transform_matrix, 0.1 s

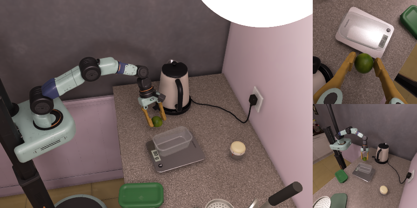R 448 -202 114, 4 -45 -89, -100 5 -7, 48. Camera -62 -942 1080, 41 59 -70, 82 -57 0
matrix: -0.072 -0.997 0.041 0.448 -0.891 0.046 -0.452 -0.202 0.449 -0.070 -0.891 0.114; gripper: 0.048

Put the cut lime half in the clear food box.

matrix: -0.069 -0.995 0.073 0.447 -0.889 0.028 -0.458 -0.251 0.453 -0.096 -0.886 0.118; gripper: 0.045
